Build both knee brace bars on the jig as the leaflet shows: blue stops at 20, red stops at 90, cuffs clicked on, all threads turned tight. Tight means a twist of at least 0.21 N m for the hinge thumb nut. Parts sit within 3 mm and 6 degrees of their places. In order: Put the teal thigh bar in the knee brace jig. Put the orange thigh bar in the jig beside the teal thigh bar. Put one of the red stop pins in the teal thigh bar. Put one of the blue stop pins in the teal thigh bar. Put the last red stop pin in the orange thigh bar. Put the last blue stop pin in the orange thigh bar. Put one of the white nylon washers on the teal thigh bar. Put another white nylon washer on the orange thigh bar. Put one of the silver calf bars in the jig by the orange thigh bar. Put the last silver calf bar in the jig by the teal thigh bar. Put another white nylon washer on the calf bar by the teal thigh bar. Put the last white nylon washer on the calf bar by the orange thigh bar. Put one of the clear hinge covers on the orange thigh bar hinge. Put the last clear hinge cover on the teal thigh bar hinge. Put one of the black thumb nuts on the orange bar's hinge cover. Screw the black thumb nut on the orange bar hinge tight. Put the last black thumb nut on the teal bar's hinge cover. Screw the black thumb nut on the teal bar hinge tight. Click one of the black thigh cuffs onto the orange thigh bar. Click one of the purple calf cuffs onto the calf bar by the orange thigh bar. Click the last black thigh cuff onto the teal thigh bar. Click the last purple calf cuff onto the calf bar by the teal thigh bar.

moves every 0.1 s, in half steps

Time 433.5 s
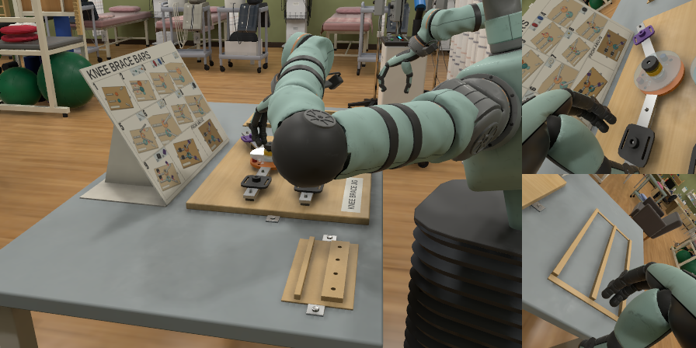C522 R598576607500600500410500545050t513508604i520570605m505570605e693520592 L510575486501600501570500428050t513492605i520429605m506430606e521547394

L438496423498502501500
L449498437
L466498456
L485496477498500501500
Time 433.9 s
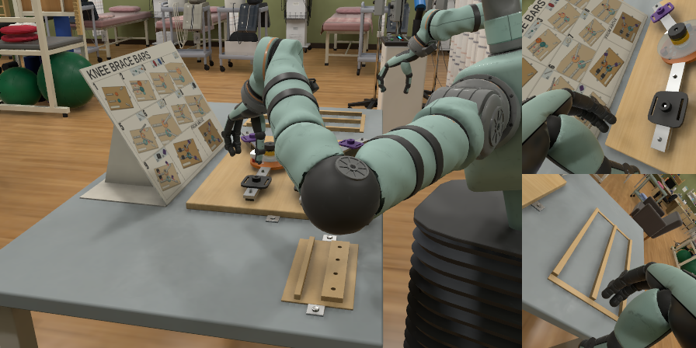C522 R598576607500600500411500545050t513508604i520570605m505570605e692520592 L497575471501600501569500427050t513492605i520429605m506430606e528558386

hold
hold
hold
hold
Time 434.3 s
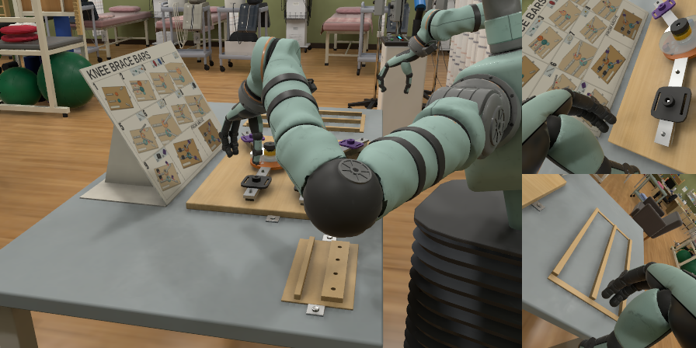C522 R598576607500600500411500545050t513508604i520570605m505570605e692520592 L496575470500600500569500427050t513492605i520429605m506430606e528559386

L502498499
hold
L504498499
hold
hold
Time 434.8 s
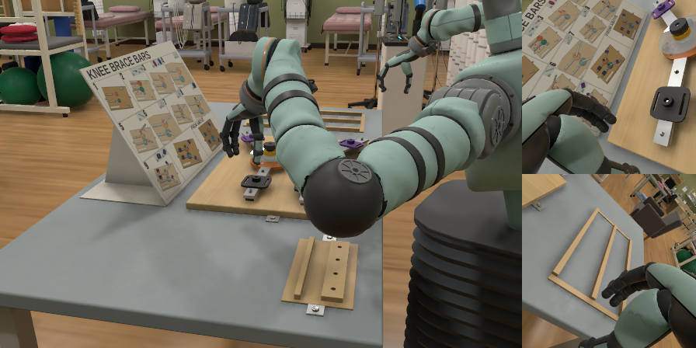C522 R598576607500600500411500545050t513508604i520570605m505570605e692520592 L496575470500600500569500427050t513492605i520429605m506430606e528559386

L502496494500498500500
L500492475500490500500
L503488451500482500500
L505484427500472500500
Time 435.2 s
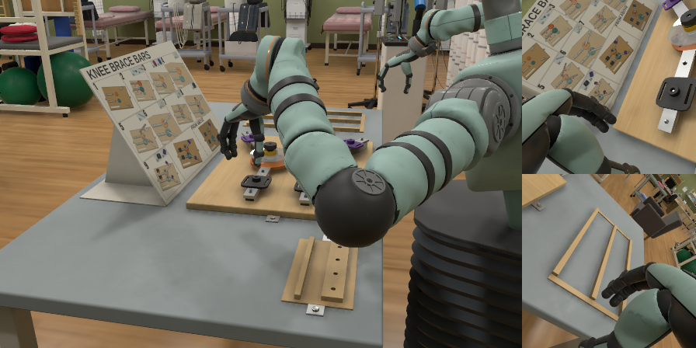C522 R598576607500600500410500545050t513508604i520570605m505570605e692520592 L496574463500600500576500435050t513492605i520429605m506430606e532560383

L505480410500466500500
L504480406500464500500e548522469
L505480410498464499500e545514471
L503484426496470499500e535506476
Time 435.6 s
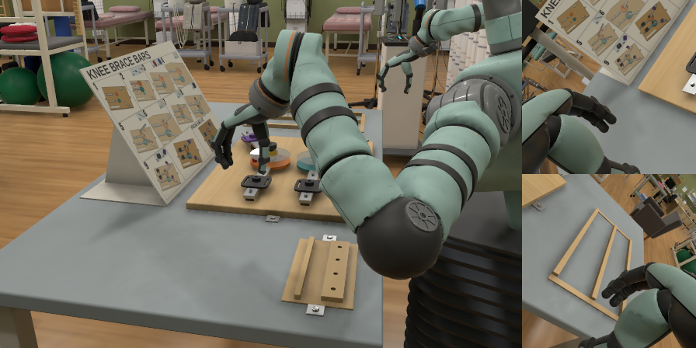C522 R598576607500600500411500545050t513508604i520570605m505570605e692521592 L497570445500600501589501454050t513492605i520429605m506430606e543566376

L503488449496480499500
L503492474498490499500
hold
hold
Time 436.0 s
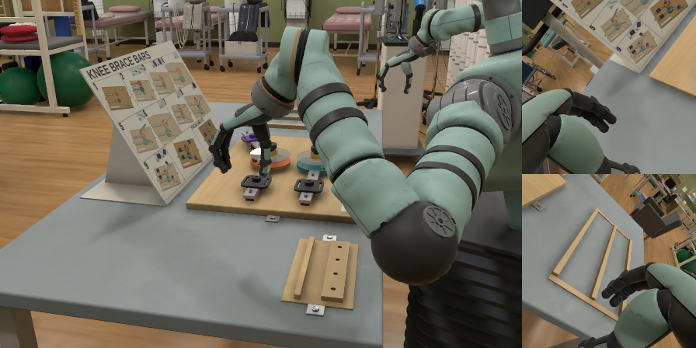C522 R598576607500600500411500545050t513508604i520570605m505570605e692521592 L497569438500600500593500463050t513492605i520429605m506430606e546566374

hold
hold
hold
hold
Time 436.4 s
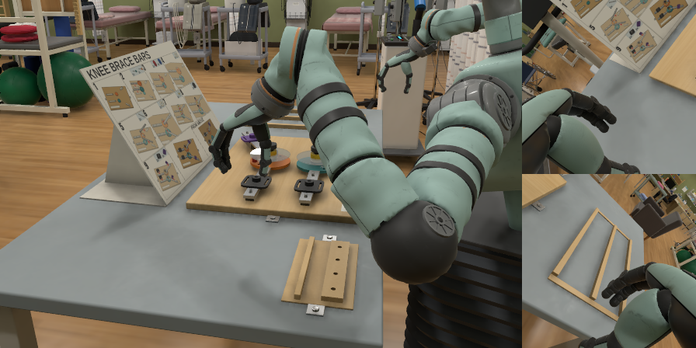C522 R598576607500600500411500545050t513508604i520570605m505570605e692521592 L497569438500600500593500463050t513492605i520429605m506430606e546566374

hold
hold
hold
hold
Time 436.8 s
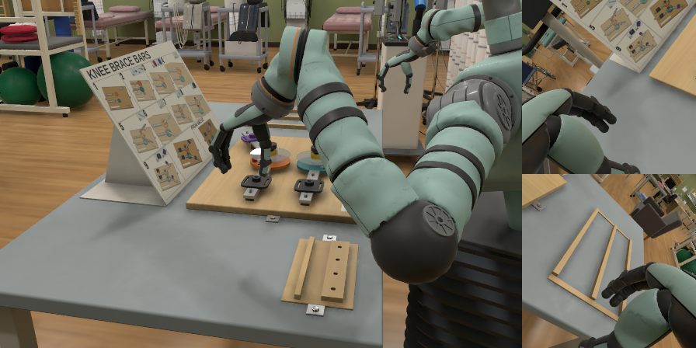C522 R598576607500600500411500545050t513508604i520570605m505570605e692521592 L497569438500600500593500463050t513492605i520429605m506430606e546566374

done
